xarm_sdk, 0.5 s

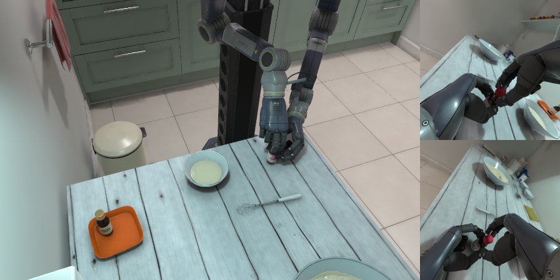R 383 -116 86, 0 0 -100, 94 -34 0, 34, tips 15 22 124, 24 71 125, 6 71 125, -10 40 66, -22 39 60. L 385 -113 46, 20 -93 -30, -98 -21 -1, 22, tips 16 -30 124, 22 -67 125, 7 -67 124, -10 -41 57, -21 -40 52. Camera 946 -524 786, -65 23 -72, 33 94 0
right.set_servo_cartesian([383.3, -115.8, 85.6, -179.8, -0.1, 70.0])
right.set_gripper_position(301)
right.move_thumb(15.1, 22.3, 124.3)
right.move_index(23.5, 71.1, 125.1)
right.move_middle(5.9, 71.4, 125.1)
right.move_ring(-9.7, 40.3, 66.3)
right.move_little(-21.6, 39.2, 59.6)
left.set_servo_cartesian([384.8, -112.6, 46.5, -177.2, -72.4, -80.5])
left.set_gripper_position(198)
left.move_thumb(16.2, -29.9, 123.7)
left.move_index(22.4, -67.4, 125.2)
left.move_middle(6.6, -67.1, 124.2)
left.move_ring(-9.8, -41.2, 56.9)
left.move_little(-21.5, -40.5, 51.9)

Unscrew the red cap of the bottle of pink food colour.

right.set_servo_cartesian([387.5, -115.1, 86.8, -180.2, -0.1, 70.0])
right.set_gripper_position(156)
right.move_thumb(15.3, 31.0, 124.3)
right.move_index(23.5, 63.3, 125.1)
right.move_middle(5.8, 62.7, 125.2)
right.move_ring(-9.8, 41.0, 65.9)
right.move_little(-21.4, 39.2, 59.5)
left.set_servo_cartesian([383.4, -112.5, 42.4, -178.9, -72.1, -79.0])
left.set_gripper_position(67)
left.move_thumb(19.2, -69.9, 102.7)
left.move_index(20.1, -42.7, 116.0)
left.move_middle(5.3, -45.5, 115.1)
left.move_ring(-9.9, -41.4, 56.5)
left.move_little(-21.1, -40.5, 51.8)
